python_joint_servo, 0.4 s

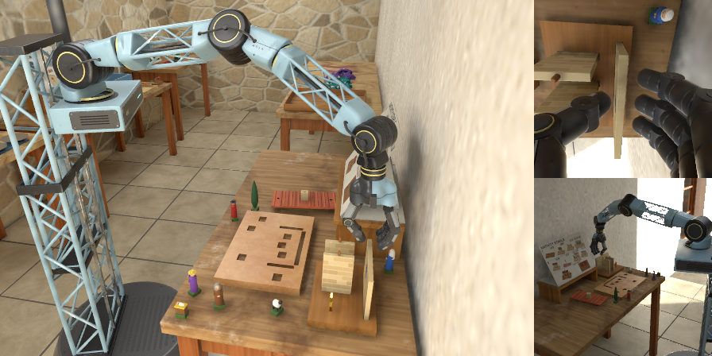R joints 19 76 -33 51 40 58 -31, 842 -479 185, 7 -2 -100, 95 -31 7, 25, tips 0 -25 176, 30 23 178, 0 23 178, -30 23 178. Torso joints 749. Camera 484 -1308 789, 9 89 -45, 99 -11 -2
arm.servo_j([0.324, 1.332, -0.584, 0.888, 0.699, 1.009, -0.539])
arm.gripper.move(0.025)
arm.move_thumb(0.000, -0.025, 0.176)
arm.move_index(0.030, 0.023, 0.178)
arm.move_middle(0.000, 0.023, 0.178)
arm.move_ring(-0.030, 0.023, 0.178)
torso.move(0.749)

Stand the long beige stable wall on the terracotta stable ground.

arm.servo_j([0.352, 1.388, -0.570, 0.837, 0.699, 0.993, -0.529])
arm.move_thumb(0.000, -0.025, 0.175)
